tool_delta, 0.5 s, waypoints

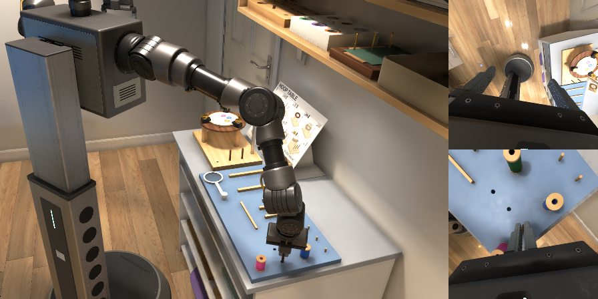R 220 871 909, 7 94 34, 98 0 -20, 6. L -412 431 1725, 0 100 0, 99 0 -13, 110. Base. Camera 930, 2 50 87, 100 -5 0

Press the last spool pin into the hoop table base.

R523497449500500500494 B500500500
